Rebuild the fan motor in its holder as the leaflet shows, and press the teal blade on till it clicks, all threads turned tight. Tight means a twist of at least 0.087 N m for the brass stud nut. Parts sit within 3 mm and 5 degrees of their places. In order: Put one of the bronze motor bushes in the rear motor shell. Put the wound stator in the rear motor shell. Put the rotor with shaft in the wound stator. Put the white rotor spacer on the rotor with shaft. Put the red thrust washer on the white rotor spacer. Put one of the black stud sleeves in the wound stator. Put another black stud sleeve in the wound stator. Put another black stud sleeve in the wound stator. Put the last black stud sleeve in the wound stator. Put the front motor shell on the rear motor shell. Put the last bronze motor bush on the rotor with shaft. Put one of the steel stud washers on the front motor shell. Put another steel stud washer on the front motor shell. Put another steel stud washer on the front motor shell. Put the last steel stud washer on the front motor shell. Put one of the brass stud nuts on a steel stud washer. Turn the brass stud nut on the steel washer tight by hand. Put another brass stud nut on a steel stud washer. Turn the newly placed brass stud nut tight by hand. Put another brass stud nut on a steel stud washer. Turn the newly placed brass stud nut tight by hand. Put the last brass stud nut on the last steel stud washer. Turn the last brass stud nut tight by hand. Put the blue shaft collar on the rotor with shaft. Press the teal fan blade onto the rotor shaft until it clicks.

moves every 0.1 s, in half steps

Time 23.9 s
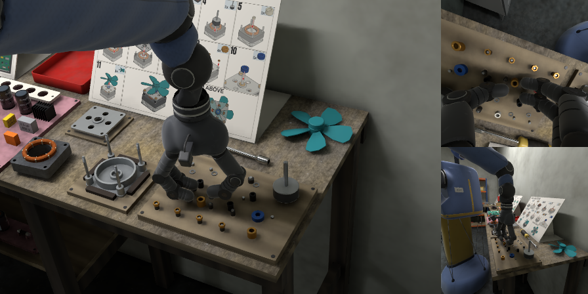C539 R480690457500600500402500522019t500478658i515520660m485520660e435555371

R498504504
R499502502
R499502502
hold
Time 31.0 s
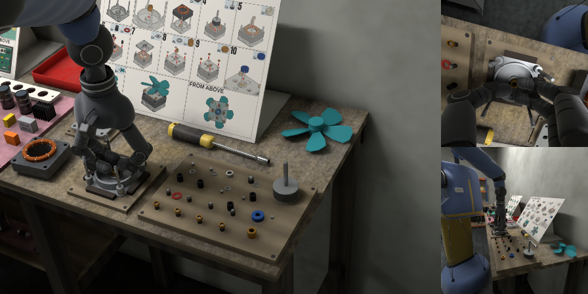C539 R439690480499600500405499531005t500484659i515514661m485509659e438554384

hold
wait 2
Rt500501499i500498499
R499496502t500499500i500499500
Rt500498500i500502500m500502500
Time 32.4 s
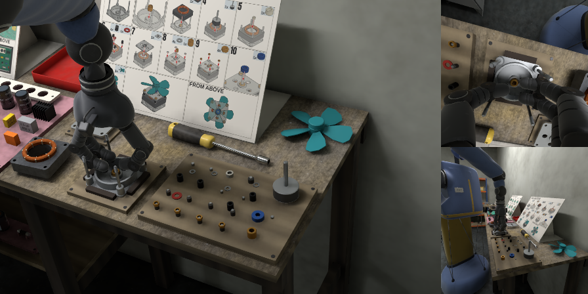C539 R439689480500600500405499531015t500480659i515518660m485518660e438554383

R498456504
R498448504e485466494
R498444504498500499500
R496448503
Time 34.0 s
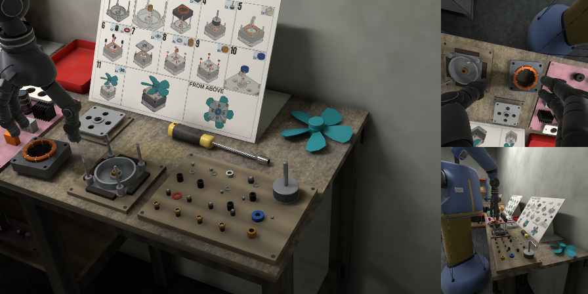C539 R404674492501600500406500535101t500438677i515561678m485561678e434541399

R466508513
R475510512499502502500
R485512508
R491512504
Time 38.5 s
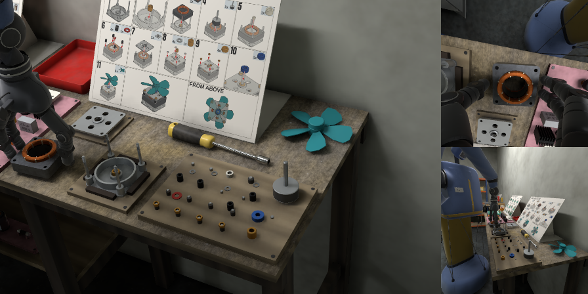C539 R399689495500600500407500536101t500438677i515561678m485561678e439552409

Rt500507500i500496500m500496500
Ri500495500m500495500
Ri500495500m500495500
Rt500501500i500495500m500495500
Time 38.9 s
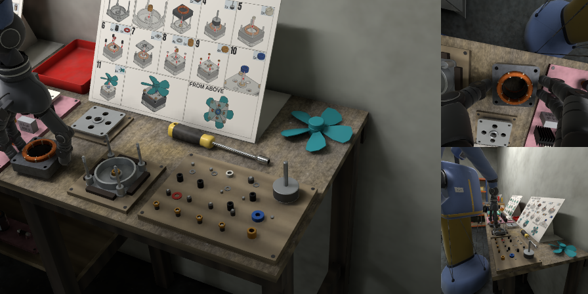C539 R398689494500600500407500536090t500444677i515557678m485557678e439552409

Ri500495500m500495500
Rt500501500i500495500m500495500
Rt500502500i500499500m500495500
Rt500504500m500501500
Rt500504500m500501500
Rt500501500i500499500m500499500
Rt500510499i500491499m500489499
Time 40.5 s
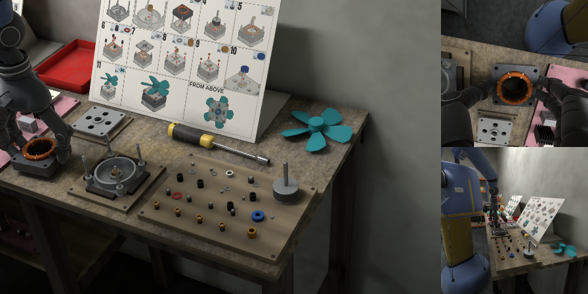C539 R399687494500600500407500536081t500448676i515552678m485552678e439551408

R502450501500502500500
R515426497
R533416490500502500500e472448446
R557424483500504500500e474456436
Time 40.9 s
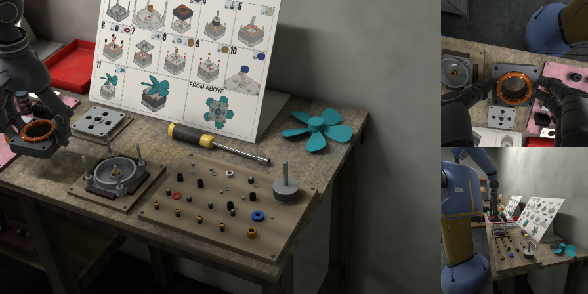C539 R402675493500600500407500537081t500448676i515552678m485552678e435542401

R577440476500506500500e478472431
R591456470500508500500e484486434
R594472469500508500500e489496444
R588482473499506497500e494502456
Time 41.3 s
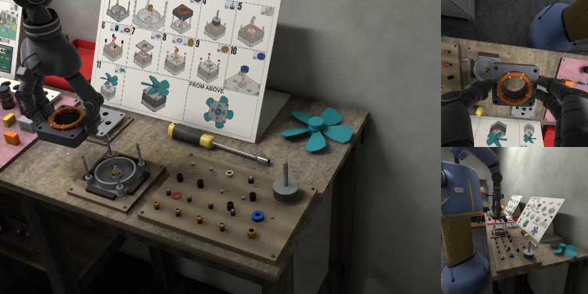C539 R421666487499600500409499542081t500448676i515552678m485552678e431538387

R577484476499506497500e494502465
R563488480499506497500e496502475
R551492482e497504480
R536498488499502497500e501508489
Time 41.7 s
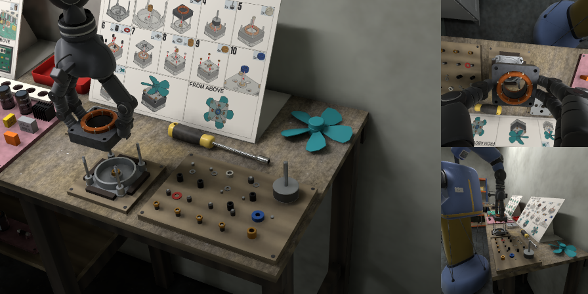C539 R436665482500600500411499545081t500448676i515552678m485552678e431539381

R524502493498502499500e503508495
R513504498500502500500e504508497
R504504500e504508497
R500502500e503508499
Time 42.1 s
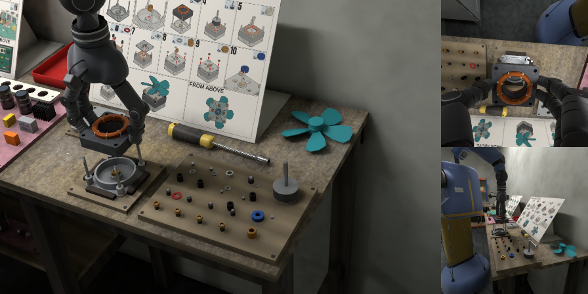C539 R440667481499600500411499546081t500448676i515552678m485552678e431541380

R499500502e503506499
Re502504501
R499494502
R497494501
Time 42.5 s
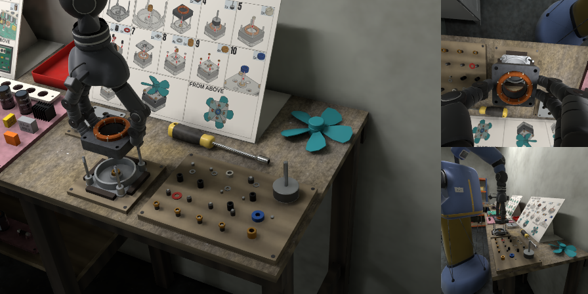C539 R440668481500600500411500546081t500448676i515552678m485552678e432542380

hold
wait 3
R496492500
R493492496
R492492493
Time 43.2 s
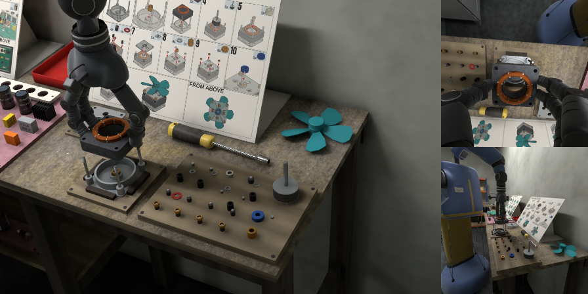C539 R440669480500600500411500546081t500448676i515552678m485552678e432542380

R493492492
R492494493
R492496493
R493498496
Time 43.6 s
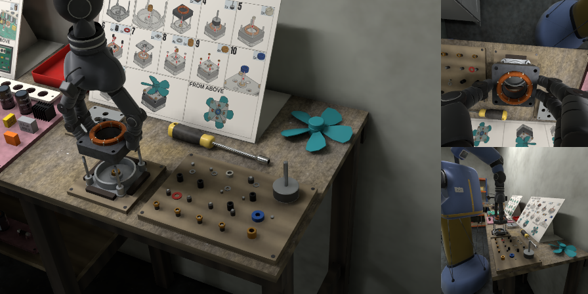C539 R439669478500600500411500546081t500448676i515552678m485552678e432542378

R496500500
R499502502
R499504502
R499502502
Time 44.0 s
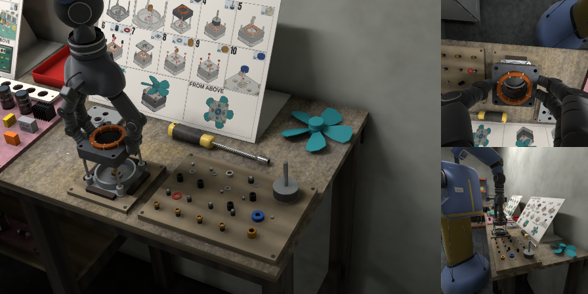C539 R438671478500600500411500546081t500448676i515552678m485552678e432543378

R497502501
R497502501
R497504501
R498504504e503506504
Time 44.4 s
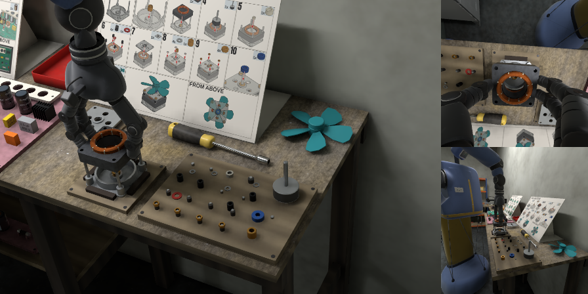C539 R438673478500600500411500546081t500448676i515552678m485552678e433545378

R498504504e501502503
R497502501
R497500501
R497502501
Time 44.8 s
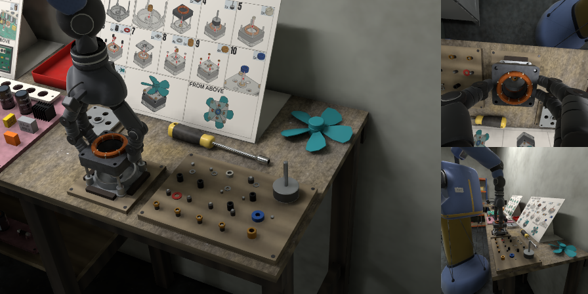C539 R438676478500600500411500546081t500448676i515552678m485552678e433546379

R498502504
R498502504
R499502502
R497502501
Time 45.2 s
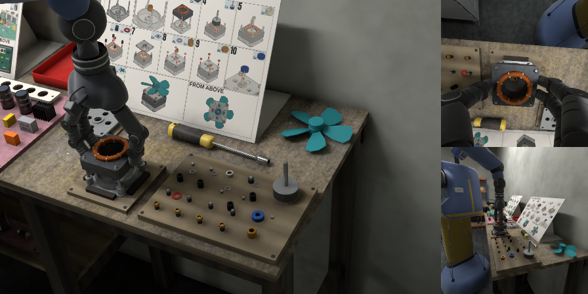C539 R438678478500600500411500546081t500448676i515552678m485552678e434547379

R497502501
R497502501
R497504501
R497504501
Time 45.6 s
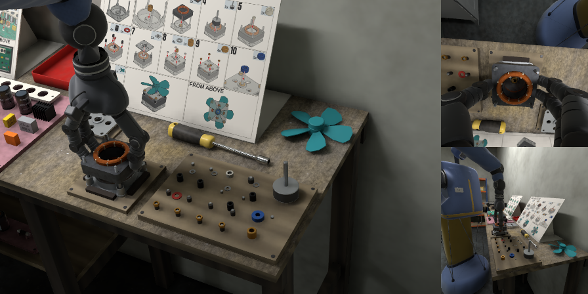C539 R438680478500600500411500546081t500448676i515552678m485552678e435549380

R499502502
R498502504
R496502503
R497504501
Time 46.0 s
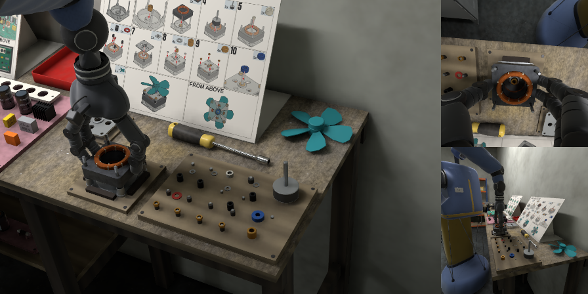C539 R438683478500600500411500546081t500448676i515552678m485552678e436551380

R497502501
R497500501
R499492502
hold
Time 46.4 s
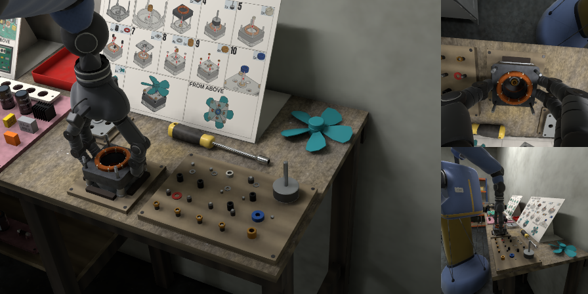C539 R438684478500600500411500546081t500448676i515552678m485552678e436551380

hold
R496492503
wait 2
R499496502
R499504502t500523497i500482499m500481498
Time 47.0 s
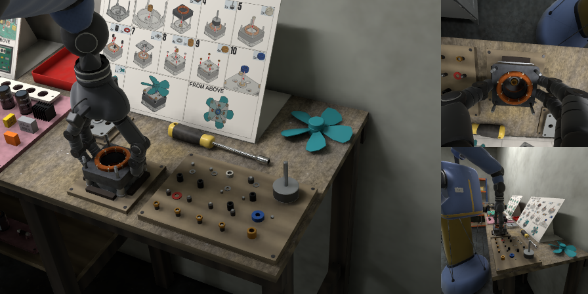C539 R438684478500600500411500546081t500448676i515552678m485552678e436551380

Rt500508500i500494500m500494500
Rt500499500i500501500m500501500
Rt500498500i500502500m500502500
Rt500497500i500503500m500503500
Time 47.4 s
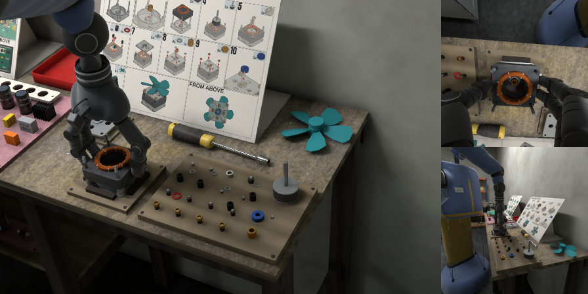C539 R438684478500600500411500546086t500446677i515554678m485554678e436552380

Rt500496500i500504500m500504500
Rt500493500i500507500m500507500
Ri500505500m500505500
hold
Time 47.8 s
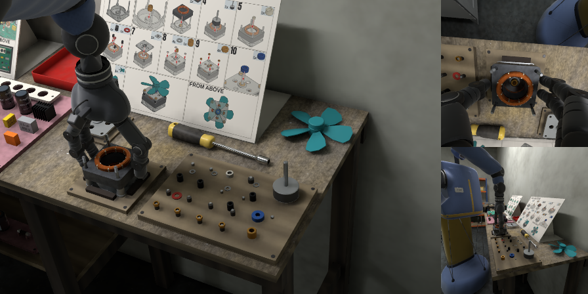C539 R438684478500600500411500546096t500440677i515559678m485559678e437552380

Rt500499500
hold
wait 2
R497480501
R497462501
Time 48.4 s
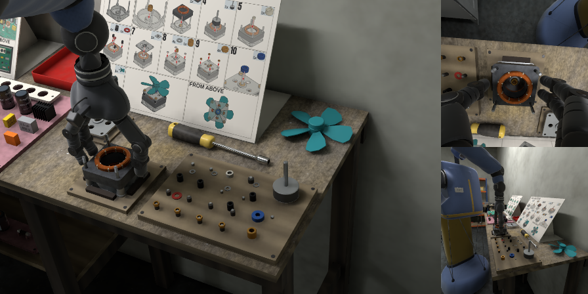C539 R438682478500600500411500546099t500439677i515560678m485560678e436551380

R499444502
R504436502t500504500i500495500m500496500e481462489
R524440497t500512500i500488500m500488500
R548452492i500488500m500488500
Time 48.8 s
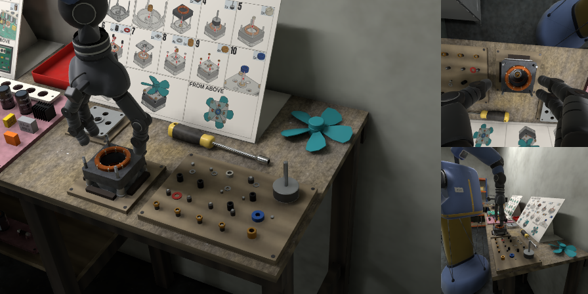C539 R442670477500600500411500546085t500446677i515553678m485553678e432544377

R575470484i500488496m500488496
R594480478t500507496i500488489m500488489e496498491
R601488478t500510489i500487483m500487483e499500497
R603490479t500511485i500488487m500488487e504506502
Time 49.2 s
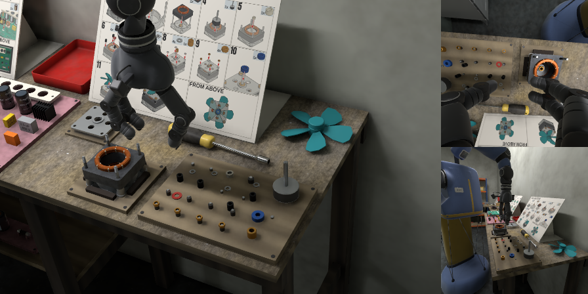C539 R460666473499600500411499546061t500455673i515538668m485538668e431542375

R603492479t500512486i500489492m500489492e507510508
R604492477t500509492i500490498m500490498e507508513
R604490477i500488499m500489499
R604490477t500503499i500493500m500493500
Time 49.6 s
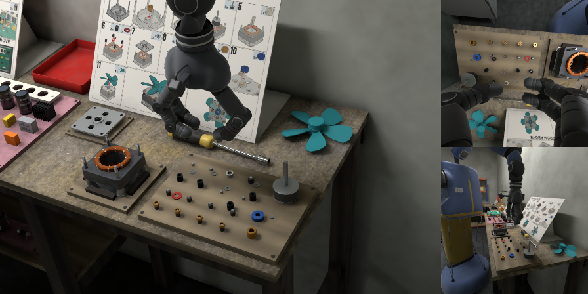C539 R486664468499600501411498546033t500469659i515524660m485524660e432544378

R604492477t500504500i500495500m500495500
R601492478t500506500i500496500m500496500e514512537
R593492480t500506500e514510542
R582494483t500505500
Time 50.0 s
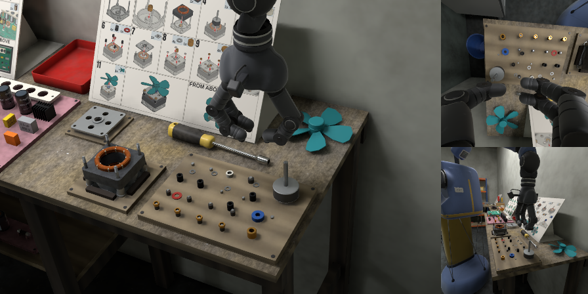C539 R505663463498600501411498546023t500474659i515519660m485520660e435546385

R567504486t500505500
R553512490t500505500
R535516494t500501499i500499499m500498499
R520518497t500503497i500496498m500496498
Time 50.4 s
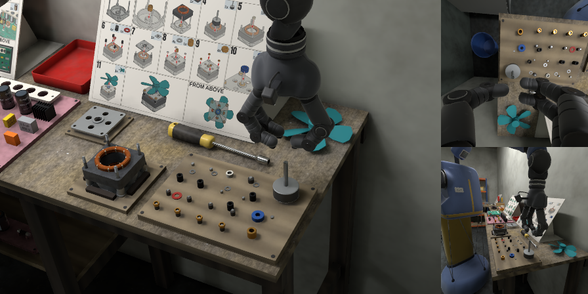C539 R518666461499600501411499546017t500478658i515518660m485518660e437550390

R507518499t500501499i500499499m500499499
R502512501t500504499i500498499m500498499
R499508502t500500501i500502501m500502501
R497504501t500500501
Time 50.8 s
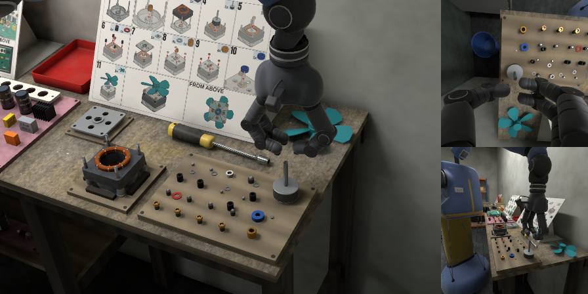C539 R519669460500600500411499546013t500481657i515516659m485517659e438552391

R497502501
R496500503i500501501
R496500503
hold
hold
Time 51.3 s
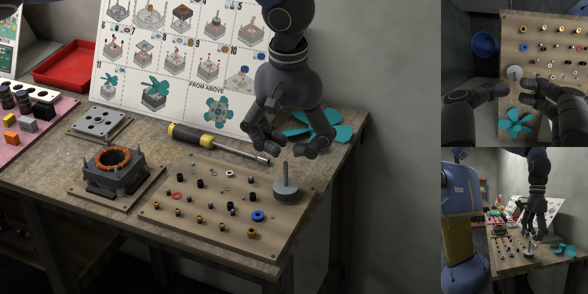C539 R519670460500600500411500546016t500480658i515518660m485518660e438553390

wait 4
R497496501
hold
hold
hold
R498508499
R499520497
R499526497
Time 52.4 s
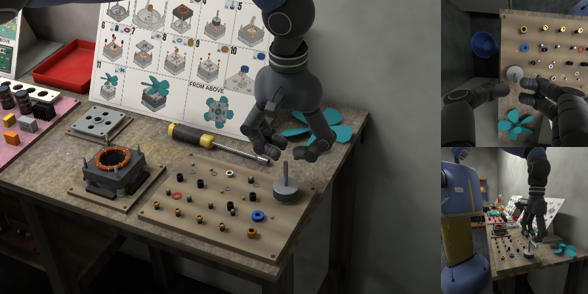C539 R519671460500600500411500546016t500480658i515518660m485518660e439554390

R498522499
R497516501
R496510503
R496506503
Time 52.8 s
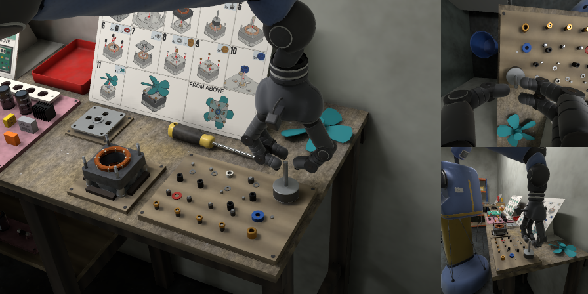C539 R519677460500600500411500546016t500480658i515518660m485518660e440557389

R497502501
R497502501
hold
hold
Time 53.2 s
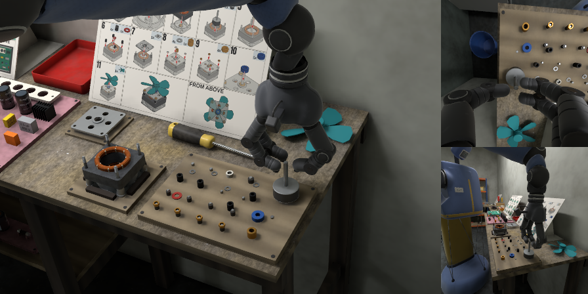C539 R519678460500600500411500546016t500480658i515518660m485518660e440557389

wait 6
Rt500505501i500495500m500496501
hold
Rt500505500i500495500m500495500
Rt500504500i500495500m500494500
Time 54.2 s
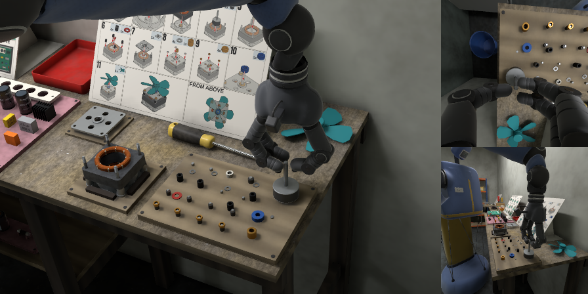C539 R519678460500600500411500546007t500485659i515514660m485515660e440557389

Rt500504500i500495500m500495500
Ri500495500m500495500
Rt500499499i500499499m500499499
Rt500505496i500495497m500496497
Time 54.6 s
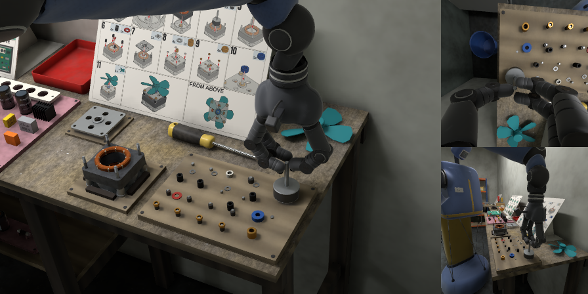C539 R519678460500600500411500546001t500487659i515511661m485509660e440557389

Rt500511491i500490493m500491494
Rt500516489i500486492m500488493
hold
Rt500516490i500483491m500493497
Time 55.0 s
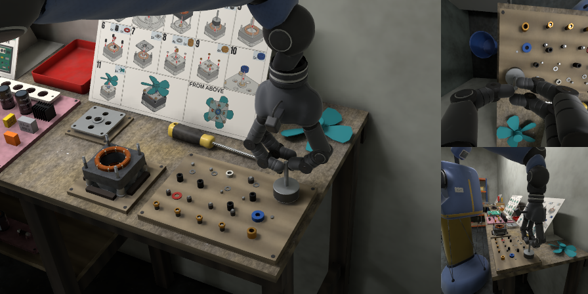C539 R519678460500600500411499546000t500489658i515512660m485502655e440557389

hold
R499498502i500482490
Rt500516489i500481489m500493496
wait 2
R497488501e500496509
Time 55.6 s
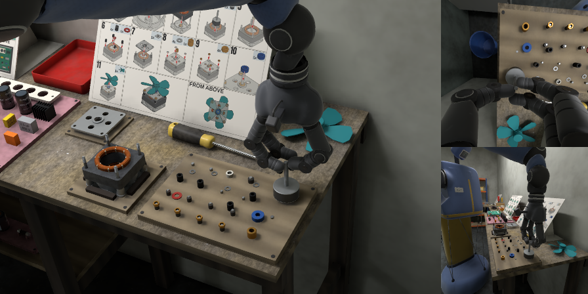C539 R519678460500600500411499546000t500490658i515512661m485501656e440557389

R497476501
R496464503
R493460505
R472456510t500516489i500479488
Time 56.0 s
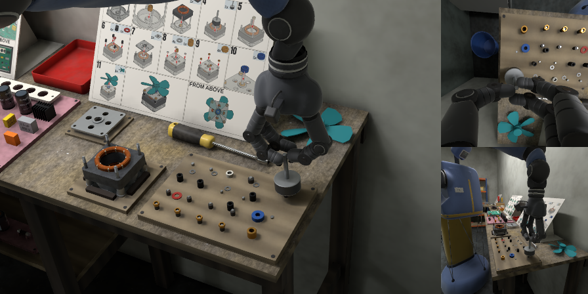C539 R518672460500600501411500546000t500490658i515512661m485501656e438553389

R448454515
R425456521
R406466526e483472473
R396476528e484476475
